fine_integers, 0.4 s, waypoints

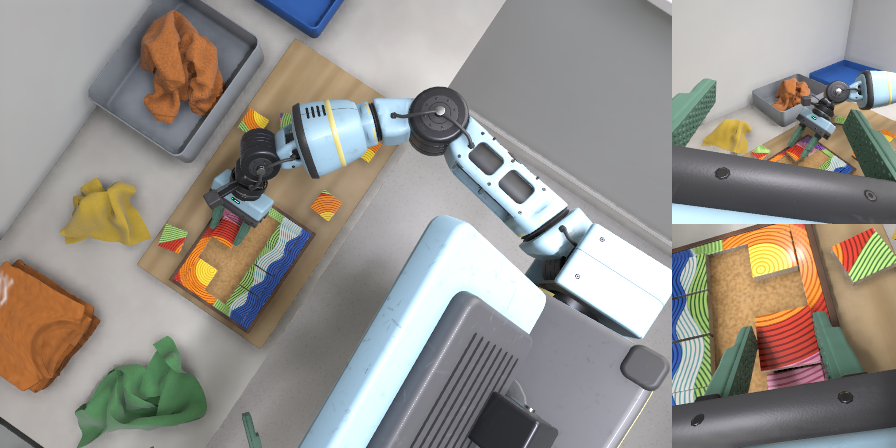R 622 41 59, 0 74 -67, 100 0 0, 49. L 419 242 400, 79 -61 -7, -61 -75 -25, 110. Base. Camera 417 -47 993, 3 -6 -100, -82 -58 1
62160,4095,5922,-17216,-17288,-7663,4896,41867,24214,39979,18972,-9394,19337,11000,0,0,0

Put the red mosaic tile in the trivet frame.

62065,4137,4544,-17043,-17415,-7586,4416,41877,24231,39966,18972,-9389,19335,11000,-2,-9,0
